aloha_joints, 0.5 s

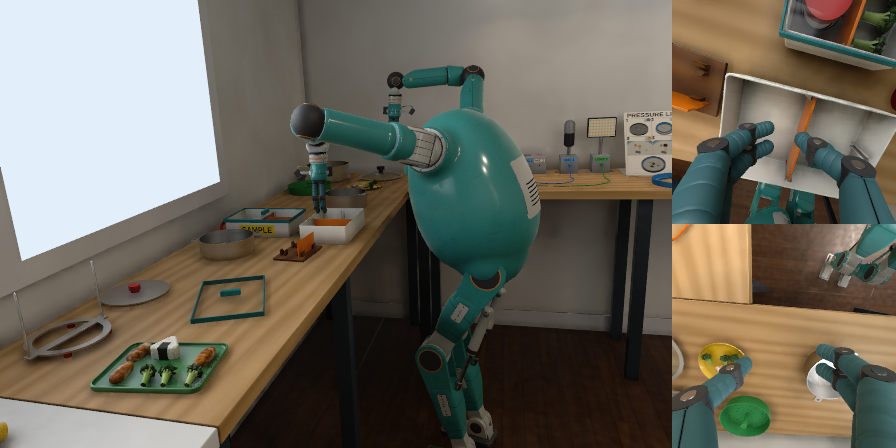R joints 21 127 9 107 -54 83 95, 398 -389 244, 8 3 -100, -34 94 0, 70, tips 0 -44 146, 12 43 147, -12 43 147. L joints 118 79 -94 126 -77 77 1, 397 216 100, -1 2 -100, 39 -92 -2, 22, tips 0 20 145, 12 -19 147, -12 -19 147. Torso joints 437. Base. Camera -521 1713 507, 49 -84 -26, -87 -49 -7
[2.067, 1.386, -1.648, 2.192, -1.350, 1.346, 0.021, 0.17, 0.000, 0.020, 0.145, 0.012, -0.019, 0.147, -0.012, -0.019, 0.147, 0.363, 2.211, 0.149, 1.866, -0.937, 1.449, 1.654, 0.55, 0.000, -0.044, 0.146, 0.012, 0.043, 0.147, -0.012, 0.043, 0.147, 0.437, 0.000, 0.000, 0.000]

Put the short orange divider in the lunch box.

[2.112, 1.723, -1.751, 2.249, -1.347, 1.372, 0.436, 0.17, 0.000, 0.021, 0.145, 0.012, -0.019, 0.147, -0.012, -0.019, 0.147, 0.365, 2.211, 0.149, 1.866, -0.937, 1.451, 1.654, 0.55, 0.000, -0.044, 0.146, 0.012, 0.043, 0.147, -0.012, 0.043, 0.147, 0.436, 0.000, 0.000, 0.000]
